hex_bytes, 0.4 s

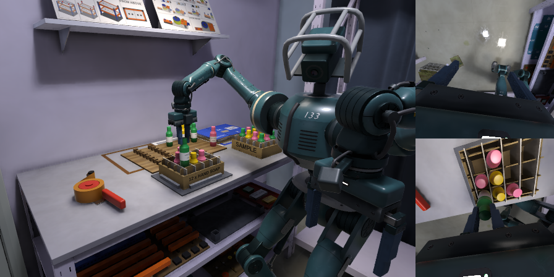R -97 314 989, 1 100 0, 74 -1 67, 24. L 216 273 340, 0 100 0, -46 0 89, 110. Base. Camera 512, 0 29 96, 100 0 0

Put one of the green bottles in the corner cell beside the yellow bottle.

8007FD948800800800D18800800800800800800000800800800
